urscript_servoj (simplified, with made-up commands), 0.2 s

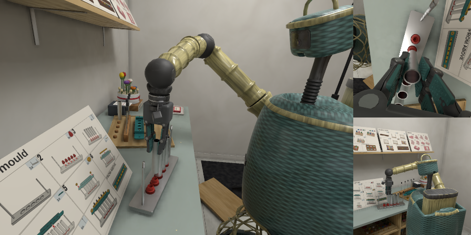R joints 128 6 80 105 126 76 -3, 501 238 169, 0 1 -100, 100 8 0, 22. Torso joints 407. Base. Camera 282 745 474, 28 -89 -35, -94 -33 8
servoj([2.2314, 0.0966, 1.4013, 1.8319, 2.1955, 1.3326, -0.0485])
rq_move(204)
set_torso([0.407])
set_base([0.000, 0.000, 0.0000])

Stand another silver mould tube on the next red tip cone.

servoj([2.2263, 0.0952, 1.3952, 1.8376, 2.1885, 1.3239, -0.0452])
rq_move(226)
